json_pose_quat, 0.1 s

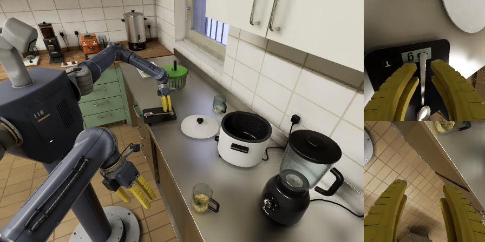R 538 -178 232, 34 4 -94, 93 -18 33, 63. L 357 576 38, 28 -41 -87, 46 -73 50, 25. Camera 759 -474 802, -22 76 -61, 96 28 0
{"right": {"position": [0.538, -0.178, 0.232], "rotation": [0.096, 0.755, 0.633, 0.144], "gripper": 0.063}, "left": {"position": [0.357, 0.576, 0.038], "rotation": [0.244, 0.927, 0.272, 0.082], "gripper": 0.025}}

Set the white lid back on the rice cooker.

{"right": {"gripper": 0.062}, "left": {"position": [0.356, 0.577, 0.043], "gripper": 0.024}}
